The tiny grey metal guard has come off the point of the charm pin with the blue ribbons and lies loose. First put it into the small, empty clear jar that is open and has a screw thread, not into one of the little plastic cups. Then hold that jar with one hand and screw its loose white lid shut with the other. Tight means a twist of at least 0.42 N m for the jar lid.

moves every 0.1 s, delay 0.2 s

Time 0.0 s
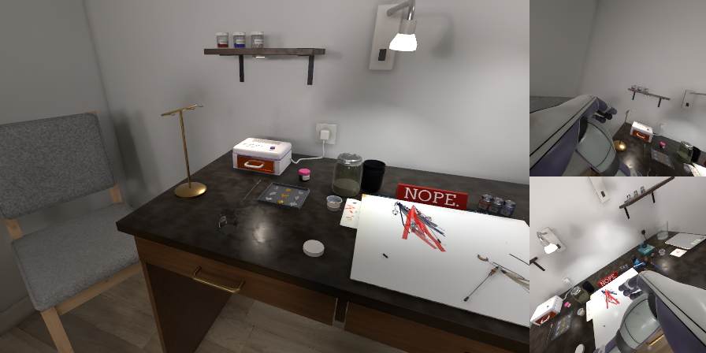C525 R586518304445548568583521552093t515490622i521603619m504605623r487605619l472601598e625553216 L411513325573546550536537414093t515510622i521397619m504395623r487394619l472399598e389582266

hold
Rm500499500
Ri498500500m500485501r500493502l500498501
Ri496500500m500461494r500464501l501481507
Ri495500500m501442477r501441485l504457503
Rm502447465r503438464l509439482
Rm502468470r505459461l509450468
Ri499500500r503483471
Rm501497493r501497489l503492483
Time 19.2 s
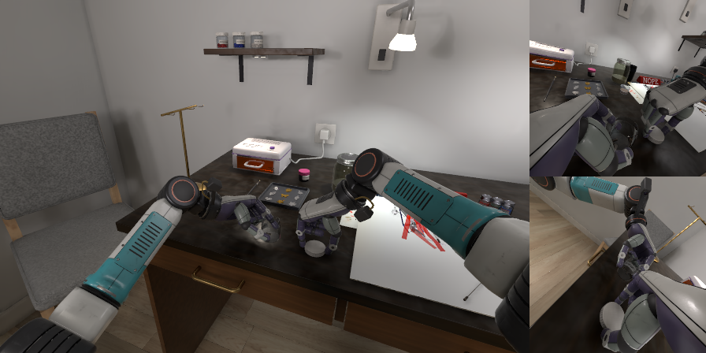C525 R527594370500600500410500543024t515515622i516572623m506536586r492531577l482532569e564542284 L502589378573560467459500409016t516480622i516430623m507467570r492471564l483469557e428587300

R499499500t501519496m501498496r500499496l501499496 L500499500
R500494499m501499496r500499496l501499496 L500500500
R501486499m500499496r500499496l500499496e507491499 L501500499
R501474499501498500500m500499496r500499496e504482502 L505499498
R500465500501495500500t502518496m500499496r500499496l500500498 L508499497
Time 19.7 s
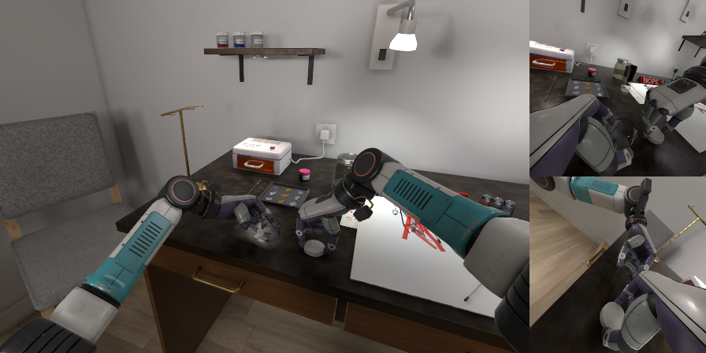C525 R527593370500600500410500543021t515516622i516571623m507533579r492530572l484530562e565542284 L502589378573560467459500409016t516480622i516430623m507467570r492471564l483469557e428586299

R499461500500494500500m500499496r500499496l500501498 L511499496
R500466499500495500500 L513500496
R501480499500497500500m500500497r500500496l500501498 L515500496500501500500
R502495499 L516499495500503500500
R502503499 L517500496500509500500
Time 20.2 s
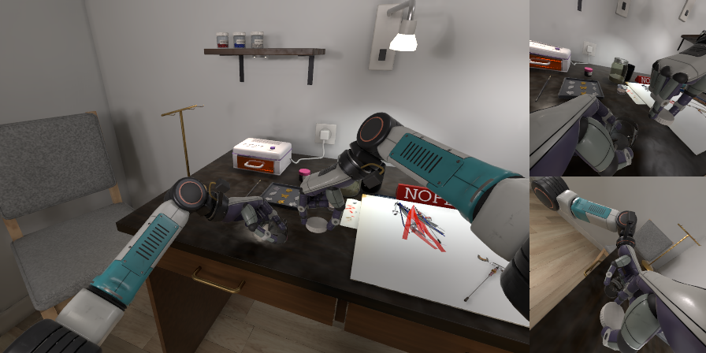C525 R527576370500600501407500536020t516517622i516571623m507532574r492528567l483531558e563532285 L507589377573560467459500409016t516480622i516430623m507467570r492471564l483469557e430587299

R503504498m500501498r500501498 L519500497500515500500
R503504498 L522500496500517500500
R502504499 L524500495501517500500
R501504499 L524500494501518500500
R501503499 L524500494500518500500
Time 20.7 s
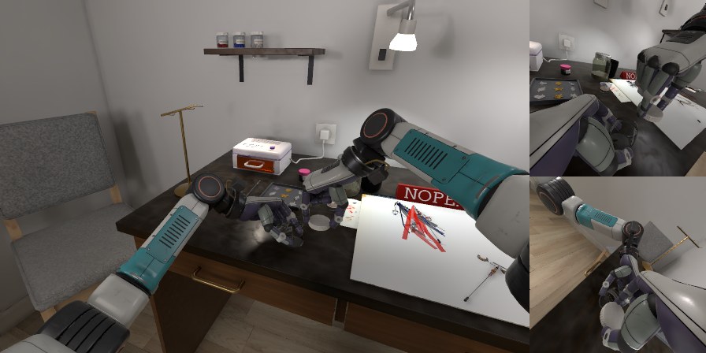C525 R528577370500600500406500535020t516517622i516571623m507532571r492529564l483531556e564532285 L517590374565560454442500418016t516480622i516430623m507467570r492471564l483469557e439584305

R503504499 L524501495500516500500
R503504499 L520502496500514500500t506463485
R501503499 L512504497
R500503499 L505506498
R499504499 L500504499501500500500
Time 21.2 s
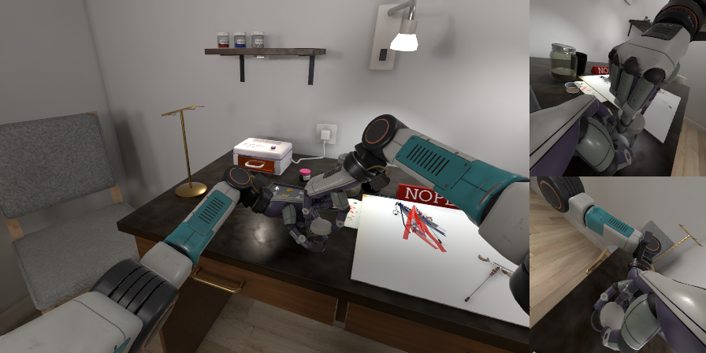C525 R529579370500600501406500535020t516517622i516571623m507533570r492529564l483531556e565534285 L529590371548560436420500440016t516480622i516430623m507467570r492471564l483469557e455572314

R499504500
R499502500 L499499500t502463485
hold
hold
hold
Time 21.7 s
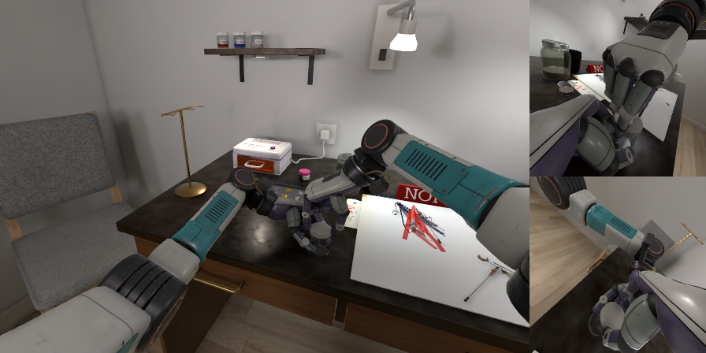C525 R529581370500600500406500535020t516517622i516571623m507533570r492529564l483531556e565535285 L530592371547560435419501442016t518480622i516431623m507467570r492471564l483469557e457572314

R500500499
R501501498
Rt503518497
R501500500
R500501500
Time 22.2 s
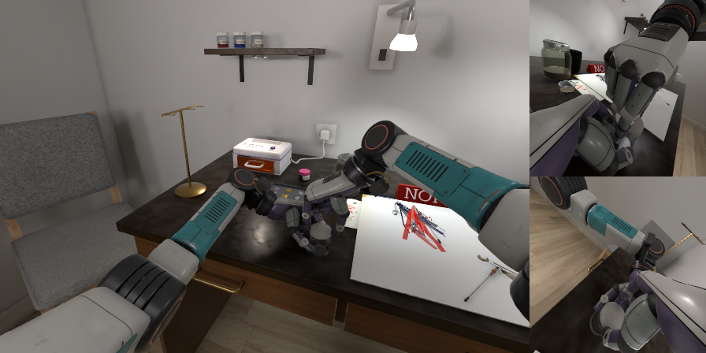C525 R529581369500600500406500535020t516517622i516572623m507533570r492529564l483531556e566535284 L530592371547560435419501442016t518480622i516430623m507467570r492471564l483469557e457572314

hold
R502501500500505500500 Lt501463485
R503501500500513500500
R502501499500518500500
R501501497500519500500t500517496
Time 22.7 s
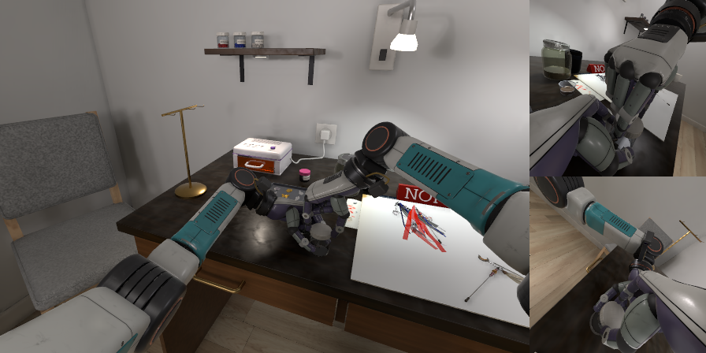C525 R529582369500600500408500540020t518517622i516572623m507533570r492529564l483531556e567536284 L530592371547560435419501442016t517480622i516430623m507467570r492471564l483469557e457572314

R499501498500520500500
R498501501500520500500
R498501502500520500500
R499502503500519500500i501481496
R501502503500519500500
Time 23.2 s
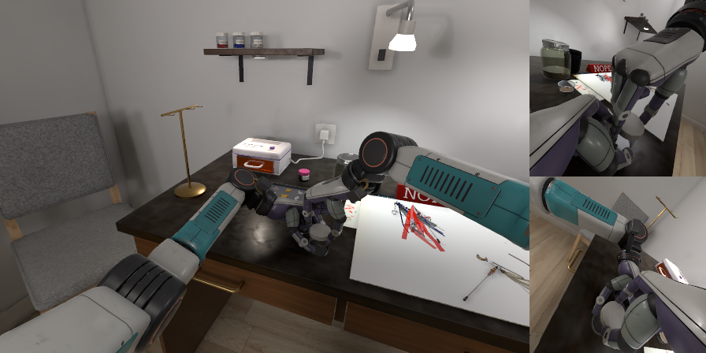C525 R529582369500600501429499570020t516517622i516572623m507533570r492529564l483531556e579536280 L530592371547560435419500442016t516480622i516430623m507467570r492471564l483469557e457572314

R503501502500520499500
R503499500500520499500
R502500498500520500500
R502501498500526500500
R501502499499536500500 L500500499500500500500
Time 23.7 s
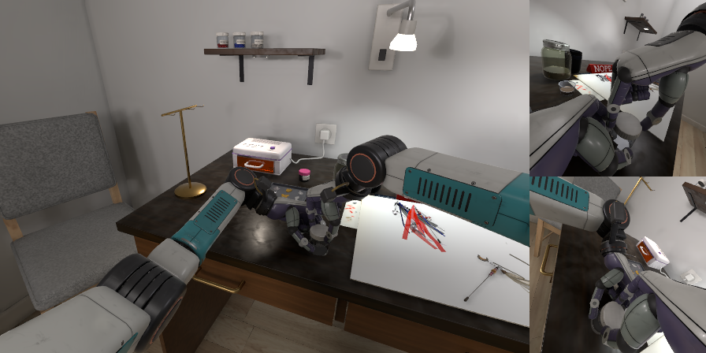C525 R529583370500600500458500591020t517517622i515572623m507533570r492529564l483531556e582532278 L530592371547560435419500442016t515480622i516430623m507467570r492471564l483469557e457572314

R501503499499543500500
R501503499500545500500 Lt505464486
R502502499500546500500
R502502499499546500500
R501502499499546499500t499517497i502482497 L499499501
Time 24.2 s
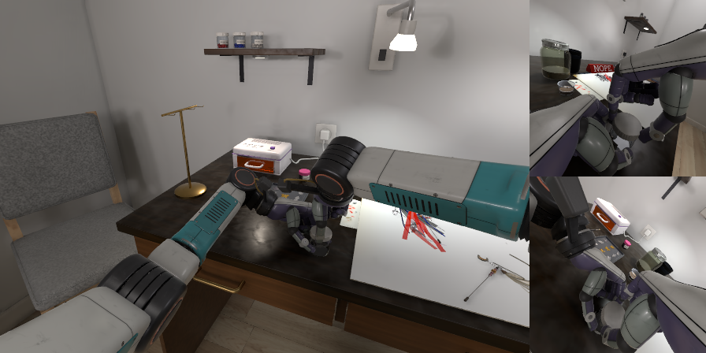C525 R530583370500600500528500596020t517517622i515572623m507533570r492529564l483531556e577527281 L530592371547560435419500442016t516480622i516430623m507467570r492471564l483469557e457572314

R500502499499545499500
R500502498500534499500
R500502497500516500500
R500502498499504500500
hold
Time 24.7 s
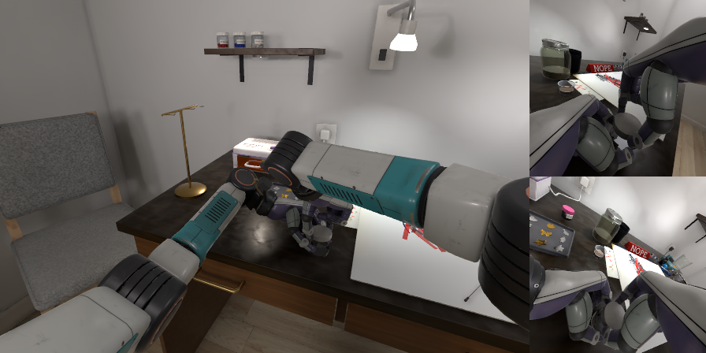C525 R531583370500600501584499554020t516517622i515572623m507533570r492529564l483531556e556529286 L530592371547560435419500442016t517480622i517430623m507467570r492471564l483469557e457572314

hold
Rt500516497
R500501498t500508499i501492499
R500500498t500499500i501500500r500500501 L499499501
Ri500501500r500500501 L500499500
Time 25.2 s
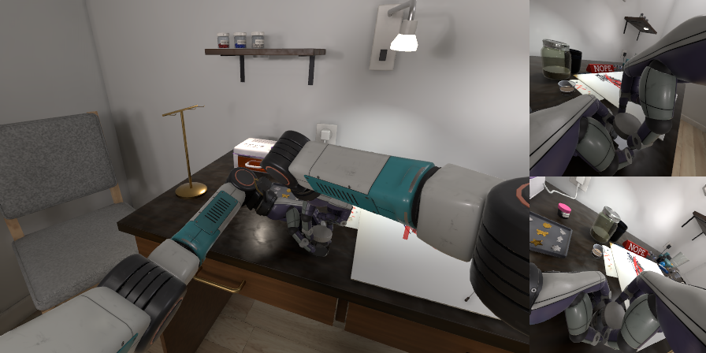C525 R531583370501600501585499553020t516517622i515571623m507533570r492529564l483531556e554529287 L530592371547560435419500442016t517480622i517430623m507467570r492471564l483469557e457572314

R500500498t500499500r500500499e502505500
R499500498i499500500r500500499
R499499498500496500500t500498500i500501500
R497497498500479501500t500495500i500505500m500500502r500500501l500500501
R498496498499461501500t499495500i500509500m500500506r499501505l500500506
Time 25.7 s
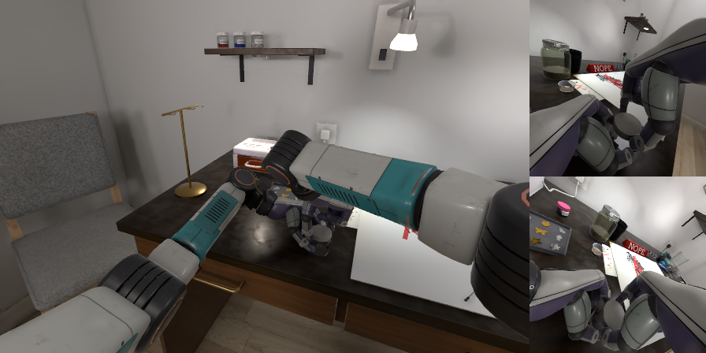C525 R531583369500600500585500553024t516515622i515575623m507533570r492529564l483531556e555530287 L530592371547560435419500442016t517480622i517431623m507467570r492471564l483469557e457572314

R500496499499452500500t499498500i500509500m500500509r499501506l500500510e548497487
R499497499500450500500t499501500i500505500m499502511l500500506e544499485
R499499499500450501500t499502500i500500499m499503509r500500506l500501507
R499499499500451501500i501498500m500502504r500500505l500501506
R496500499500453501500i503497501m500501503l500501506 L503499499t502463485
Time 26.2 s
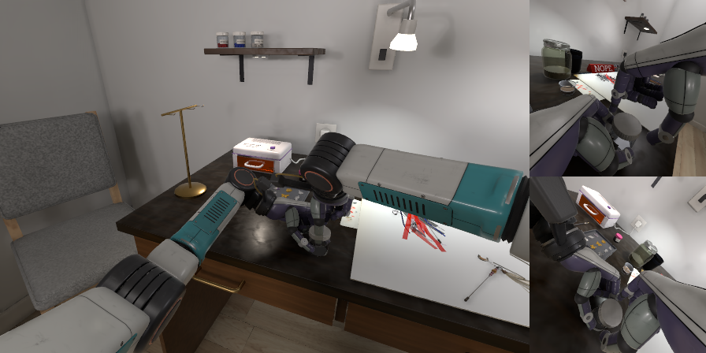C525 R531582369501600499525501597032t515512622i513585623m506533580r492530571l483531563e575529281 L529592371547560435419500441016t517480622i516431623m507467570r492471564l483469557e456572314

R496502500500456501500i502499501m500501503r500501503
R500501500500459501500l500501502
R500501500500460501500l500501502
R499501500500461500500m500501501
R499503500500463500500i499500500
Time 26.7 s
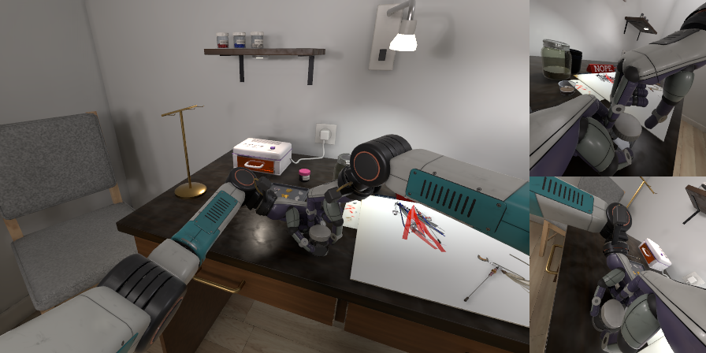C525 R530582369501600500446501584031t515513622i516582623m506535586r492531578l482532569e583536277 L530592371547560435419500442016t516480622i516431623m507467570r492471564l483469557e457572314

R499504500500465499500e466498514
R499503500500469499500t500502500i499501500e460489515
R499500500501482500500t500505500i500498500
R500499499501494500500
hold
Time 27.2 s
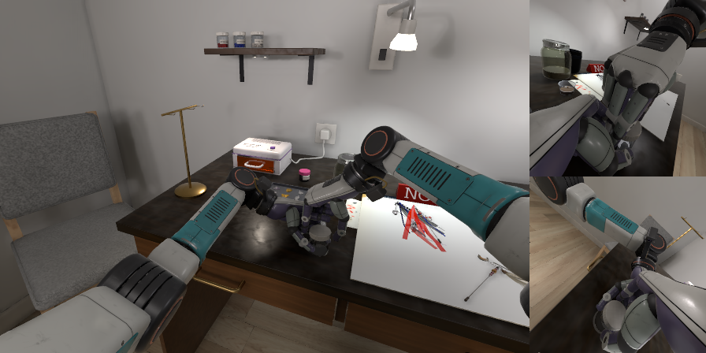C525 R529583369501600500407501536031t515513622i515582623m506536586r492531578l482532570e568537283 L530592371547560435419500442016t516480622i516431623m507467570r492471564l483469557e457572314

R500499500i500498500
Ri500498500
Ri500498500
Rt500502500i500498500
hold
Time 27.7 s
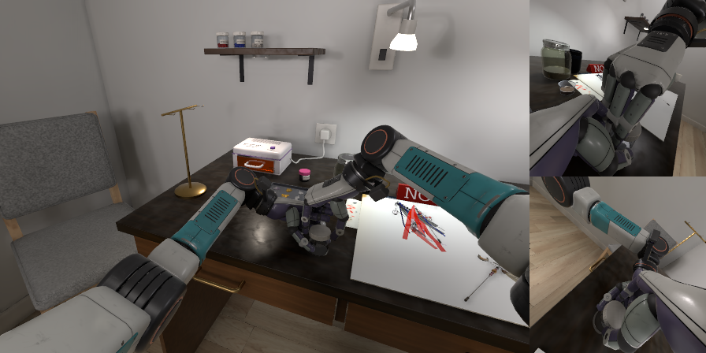C525 R529583369501600500406500535025t515518622i515578623m506536587r492531578l482532570e566537284 L530592371547560435419500442016t516480622i516431623m507467570r492471564l483469557e457572314

Rt500503500
Rt500498500i500498500
Ri500494500
Ri500492500
Rt500503500i500495500
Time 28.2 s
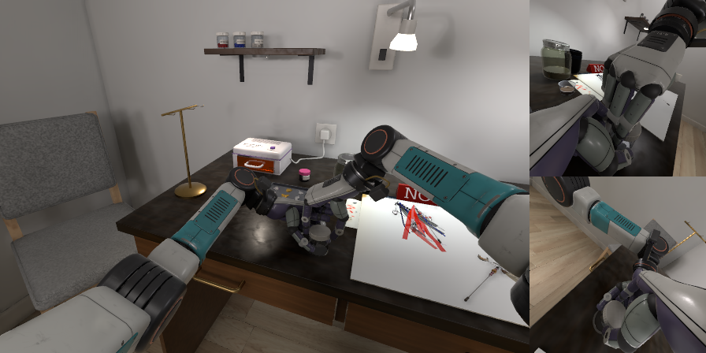C525 R529583369501600501406500535024t515518622i515577623m506536587r492531578l482532570e566537284 L530592371547560435419500442016t516480622i516431623m507467570r492471564l483469557e457572314

Rt501509498i501491499m500499498r500500498l501500499
Rt501514497i501487498m500498496r500499496l501499496
Rt501515497i502485498m500498496l502499496
Rt501515497i502483497m500498496r500499496l502499496 Lt505463486
Rt501515497m500498496r500499496l501499496
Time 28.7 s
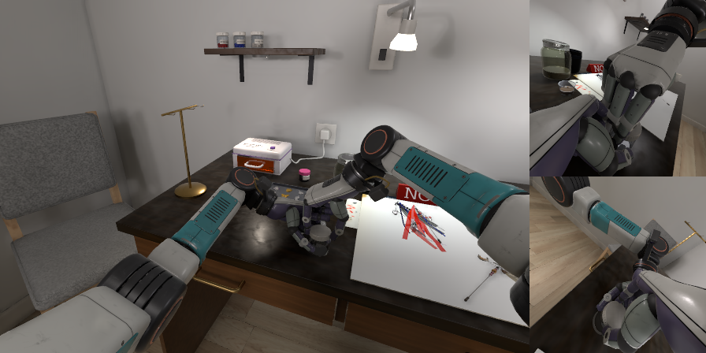C525 R529584369501600500406500535021t515519622i515573623m506535584r492531576l482532568e566537284 L530592371547560435419500442016t516480622i516431623m507467570r492471564l483469557e457572314

Rt501516497i502482497m500498496r500499496l501499496
Rm500499496r500499496l501499496
Rt501517496m500499496r500499496l501500496
Ri501482497m500499496r500499496
Rt501518496m500499496r500499496l500500498
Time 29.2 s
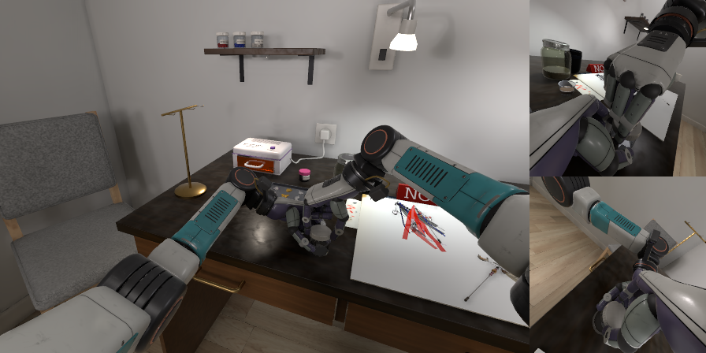C525 R529583369501600501406500535019t515519622i516573623m507533578r492529571l484530562e566537284 L530592371547560435419500442016t517480622i516431623m507467570r492471564l483469557e457572314

Ri502481496m500499496r500499496l500500498
Rt502518496i502480496m500500496r500500496
Rl500501499
R500500500500509500500t502519495m500501498l500501499
R501500500500522500500i502480496m500501498r500501497 Lt502463485
R501499500500531500500t502520495
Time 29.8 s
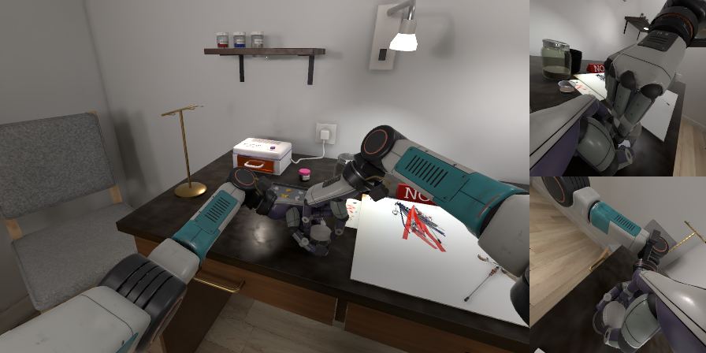C525 R529583369501600501406500535018t515519622i515572623m507532572r492528566l483531557e566537284 L530592371547560435419500442016t517480622i516431623m507467570r492471564l483469557e457572314

R501499499500535500500e531490488
R501500500500538500500i502479496
R501500500500539500500
R501500500500539500500e505490498
R501500500500539500500e498503501
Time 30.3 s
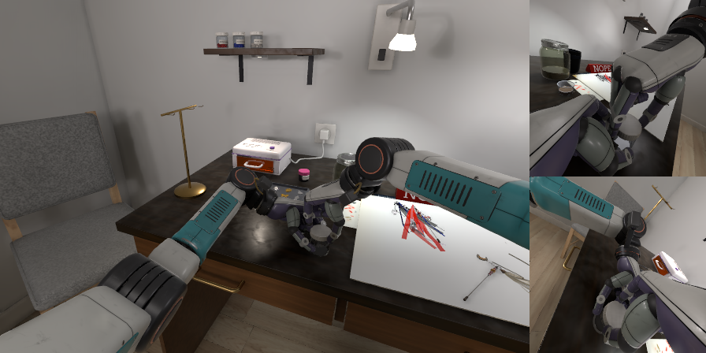C525 R529584369501600500438501579018t515519622i515573623m507533570r492529564l483531556e581534278 L530592371547560435419500442016t516480622i516430623m507467570r492471564l483469557e457572314

R501500500500542500500
R502500499500546500500
R502500499499549499500 L499499500
R502500499499549499500
R502500499500535499500
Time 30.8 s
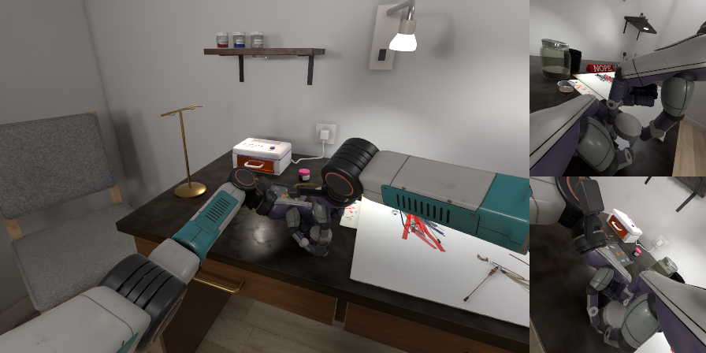C525 R529584369499600500510500599018t515520622i515574623m507533570r492529564l483531556e579531280 L530592371547560435419500442016t517480622i517431623m507467570r492471564l483469557e457572314

R502500498500516499500
hold
hold
R500499500500500500500
hold
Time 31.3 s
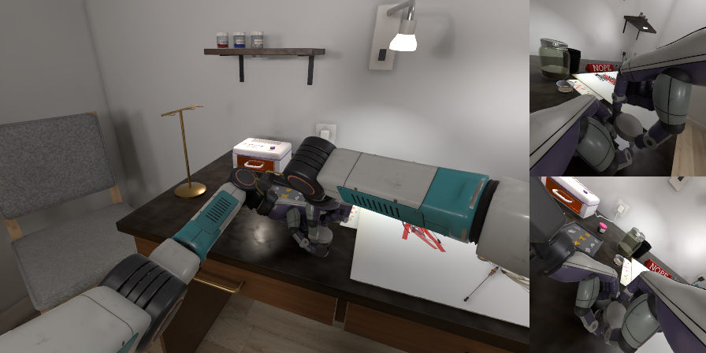C525 R530584369500600501556499583018t514519622i516573623m507533570r492529564l483531556e568531284 L530592370546560435418500442017t516480622i517431623m507467570r492471564l483469557e457572314

hold
R500500499
hold
R500499500500500500500t504519495
hold
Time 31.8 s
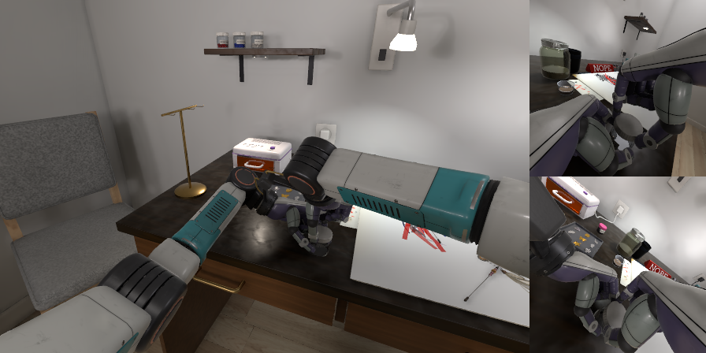C525 R530584370500600501556499583018t514519622i515573623m507533570r492529564l483531556e569531284 L530592370546560435419500442016t516480622i517431623m507467570r492471564l483469557e457572314

hold
hold
R500499499t501512497i501488498
R501500498498501500500t500502500i500498500r500500499
R501501498497501500500t499500500i500501500r500500501
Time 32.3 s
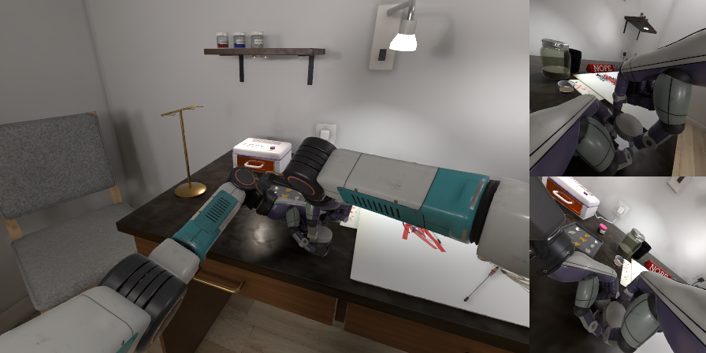C525 R530584370500600502556499583018t516519622i515572623m507533570r492529564l483531556e569531284 L530592371546560435419500442016t516480622i517431623m507467570r492471564l483469557e457572314

Rt500499500r499500500
Ri500501500r500500499
R500501499t500499500r500500499 L499500501
R501501499t500496500i500503500 L500500500
Rt499493500i500508500m500502505r500500504l500500502 L501499500
